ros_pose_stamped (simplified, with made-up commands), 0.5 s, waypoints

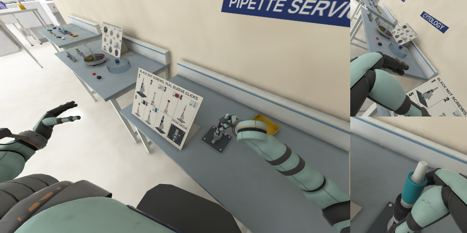R 488 -55 160, 16 47 -87, 94 -33 -1, 81, tips 13 -10 103, 18 89 104, 4 89 105. L 248 464 329, 86 -50 -9, -49 -87 9, 81, tips 13 10 103, 18 -89 104, 3 -89 105. Base. Camera 110 29 624, 59 24 -77, 34 -94 -3
right_pose: {position: {x: 0.4884, y: -0.0551, z: 0.1597}, orientation: {x: -0.790, y: -0.557, z: -0.206, w: 0.150}}
right_gripper: {position: 0.0806}
right_thumb: {thumb_x: 0.0126, thumb_y: -0.0101, thumb_z: 0.1034}
right_index: {index_x: 0.0179, index_y: 0.0892, index_z: 0.1041}
right_middle: {middle_x: 0.0035, middle_y: 0.0893, middle_z: 0.1055}
left_pose: {position: {x: 0.2481, y: 0.4644, z: 0.3289}, orientation: {x: 0.722, y: -0.160, z: 0.643, w: 0.202}}
left_gripper: {position: 0.0806}
left_thumb: {thumb_x: 0.0127, thumb_y: 0.0103, thumb_z: 0.1033}
left_index: {index_x: 0.0178, index_y: -0.0890, index_z: 0.1043}
left_middle: {middle_x: 0.0034, middle_y: -0.0895, middle_z: 0.1053}
base: {forward: 0.0000, left: 0.0000, turn_left: 0.000}

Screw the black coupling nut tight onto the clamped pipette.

right_pose: {position: {x: 0.4870, y: -0.0592, z: 0.1612}, orientation: {x: -0.790, y: -0.557, z: -0.206, w: 0.150}}
right_gripper: {position: 0.0804}
right_thumb: {thumb_x: 0.0127, thumb_y: -0.0105, thumb_z: 0.1034}
right_index: {index_x: 0.0178, index_y: 0.0892, index_z: 0.1041}
right_middle: {middle_x: 0.0036, middle_y: 0.0895, middle_z: 0.1054}
base: {forward: 0.0000, left: 0.0001, turn_left: 0.000}
